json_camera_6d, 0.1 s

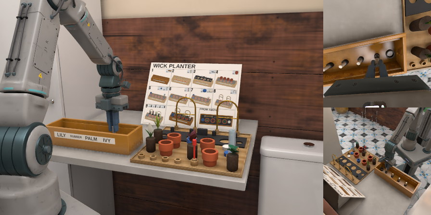R -174 74 1108, 2 97 25, 89 9 -44, 11. Camera 427, -2 -97 -25
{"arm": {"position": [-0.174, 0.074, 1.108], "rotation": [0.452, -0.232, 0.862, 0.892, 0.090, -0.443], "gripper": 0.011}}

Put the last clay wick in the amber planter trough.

{"arm": {"position": [-0.174, 0.082, 1.111], "rotation": [0.450, -0.234, 0.862, 0.892, 0.092, -0.442], "gripper": 0.000}}
